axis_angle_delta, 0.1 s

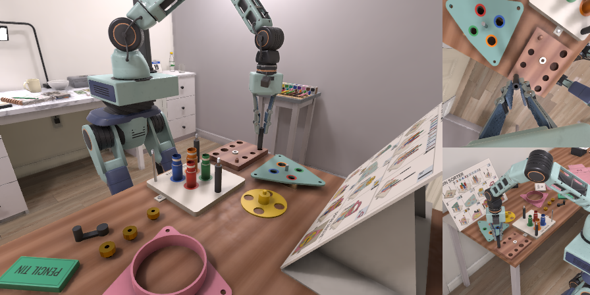R 487 201 881, 0 0 -100, -70 -72 -1, 17. Base. Camera 895 -495 1153, -59 70 -40, 76 65 2

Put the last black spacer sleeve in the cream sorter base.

position: -0.9 -3.0 3.8; rotation: 0.33 0.93 -0.16 0.2; gripper: 1.3
base: 0.0 0.0 0.0
